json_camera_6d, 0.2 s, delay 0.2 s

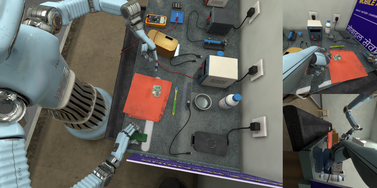R -24 215 836, 77 19 61, 4 -97 25, 41, tips 16 60 127, 25 118 128, 7 117 128, -11 109 122, -28 112 106. L 8 -164 855, -47 74 48, -88 -38 -28, 0, tips 34 -119 86, 32 -167 127, 6 -62 69, -9 -58 63, -21 -58 56. Camera 889, -1 -30 -95
{"right": {"position": [-0.024, 0.215, 0.836], "rotation": [-0.640, 0.166, 0.750, 0.037, -0.968, 0.246], "gripper": 0.041, "thumb": [0.016, 0.060, 0.127], "index": [0.025, 0.118, 0.128], "middle": [0.007, 0.117, 0.128], "ring": [-0.011, 0.109, 0.122], "little": [-0.028, 0.112, 0.106]}, "left": {"position": [0.008, -0.164, 0.855], "rotation": [0.025, 0.558, -0.829, -0.883, -0.377, -0.280], "gripper": 0.000, "thumb": [0.034, -0.119, 0.086], "index": [0.032, -0.167, 0.127], "middle": [0.006, -0.062, 0.069], "ring": [-0.009, -0.058, 0.063], "little": [-0.021, -0.058, 0.056]}}

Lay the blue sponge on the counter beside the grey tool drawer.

{"right": {"position": [-0.024, 0.218, 0.843], "rotation": [-0.641, 0.167, 0.749, 0.040, -0.967, 0.250], "gripper": 0.025, "thumb": [0.016, 0.063, 0.127], "index": [0.025, 0.113, 0.127], "middle": [0.007, 0.113, 0.127], "ring": [-0.011, 0.109, 0.122], "little": [-0.028, 0.111, 0.106]}, "left": {"position": [0.006, -0.170, 0.853], "rotation": [0.025, 0.558, -0.829, -0.881, -0.380, -0.282], "gripper": 0.000, "thumb": [0.034, -0.119, 0.086], "index": [0.032, -0.167, 0.127], "middle": [0.006, -0.063, 0.069], "ring": [-0.009, -0.058, 0.063], "little": [-0.021, -0.058, 0.056]}}
